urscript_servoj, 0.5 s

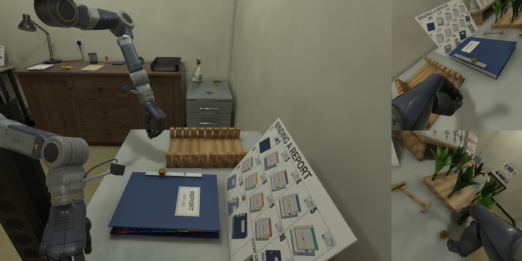R joints 44 -19 -19 108 -37 -70 61, 298 -374 84, 0 1 -100, 17 -99 -1, 42, tips 15 18 124, 23 75 125, 6 75 126, -10 40 66, -21 39 60. L joints 58 76 -138 101 43 -13 51, 370 144 98, -21 -21 -96, -85 52 7, 0, tips 15 -42 124, 22 -51 126, 4 -49 125, -12 -51 122, -28 -53 109. Torso joints 680. Base. Camera 519 -672 561, 4 88 -48, 100 -4 1
servoj([0.7620, -0.3295, -0.3322, 1.8813, -0.6504, -1.2143, 1.0580]) # right
rq_move(142) # right
set_thumb([0.015, 0.018, 0.124]) # right
set_index([0.023, 0.075, 0.125]) # right
set_middle([0.006, 0.075, 0.126]) # right
set_ring([-0.010, 0.040, 0.066]) # right
set_little([-0.021, 0.039, 0.060]) # right
servoj([1.0178, 1.3279, -2.4117, 1.7622, 0.7420, -0.2216, 0.8847]) # left
rq_move(255) # left
set_thumb([0.015, -0.042, 0.124]) # left
set_index([0.022, -0.051, 0.126]) # left
set_middle([0.004, -0.049, 0.125]) # left
set_ring([-0.012, -0.051, 0.122]) # left
set_little([-0.028, -0.053, 0.109]) # left
set_torso([0.680])
set_base([0.000, 0.000, 0.0000])

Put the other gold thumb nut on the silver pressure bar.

servoj([0.7598, -0.3311, -0.3205, 1.8192, -0.6653, -1.1549, 1.0957]) # right
rq_move(143) # right
set_thumb([0.016, 0.018, 0.124]) # right
set_index([0.023, 0.076, 0.125]) # right
set_little([-0.022, 0.040, 0.059]) # right
rq_move(254) # left
set_thumb([0.015, -0.044, 0.123]) # left
set_index([0.021, -0.049, 0.125]) # left
set_base([0.000, 0.000, -0.0002])
